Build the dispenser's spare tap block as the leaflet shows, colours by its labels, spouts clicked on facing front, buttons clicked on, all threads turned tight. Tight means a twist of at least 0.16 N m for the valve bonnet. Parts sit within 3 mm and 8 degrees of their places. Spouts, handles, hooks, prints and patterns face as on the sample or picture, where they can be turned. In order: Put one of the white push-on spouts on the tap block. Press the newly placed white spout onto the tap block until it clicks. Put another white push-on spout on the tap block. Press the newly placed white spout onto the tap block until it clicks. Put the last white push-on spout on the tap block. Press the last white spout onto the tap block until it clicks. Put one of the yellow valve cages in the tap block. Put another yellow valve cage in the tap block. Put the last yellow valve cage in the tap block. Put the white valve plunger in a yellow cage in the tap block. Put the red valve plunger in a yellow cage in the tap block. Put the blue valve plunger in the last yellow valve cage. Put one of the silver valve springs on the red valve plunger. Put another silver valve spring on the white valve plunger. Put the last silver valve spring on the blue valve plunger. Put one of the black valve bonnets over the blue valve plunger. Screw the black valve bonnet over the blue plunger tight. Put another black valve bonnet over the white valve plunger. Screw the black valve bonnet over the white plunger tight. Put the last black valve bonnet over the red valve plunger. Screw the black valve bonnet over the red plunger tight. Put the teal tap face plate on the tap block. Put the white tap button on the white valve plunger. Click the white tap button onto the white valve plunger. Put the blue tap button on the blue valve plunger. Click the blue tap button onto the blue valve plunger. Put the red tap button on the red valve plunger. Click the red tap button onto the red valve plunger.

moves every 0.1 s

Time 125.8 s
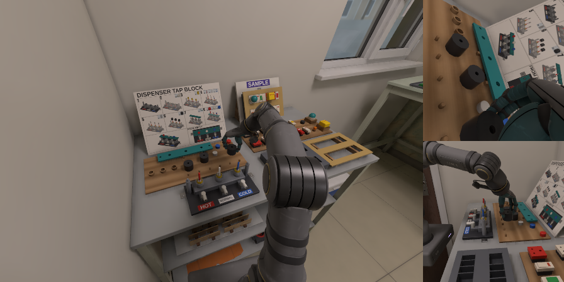C538 R516609377500600500410500544035t513514604i518562605m504562605e529555292

R506467453499475500500
R506468452499475500500
R506471454499477500500
R506475457499481500500
R505485467499487501500
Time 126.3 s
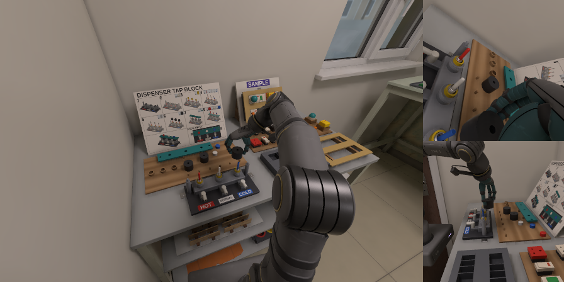C538 R518597358500600500401500513035t513514604i518562605m504562605e530551282

R503497479
R501511490
R501520496
R501524498
R501521499
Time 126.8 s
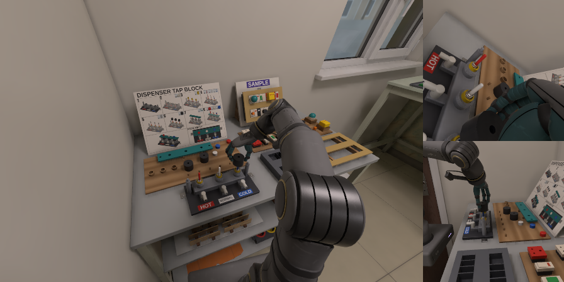C538 R519603354499600500400499509035t513514604i518562605m504562605e530550278

R500515500
R500508500
hold
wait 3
R501500501
R501501501
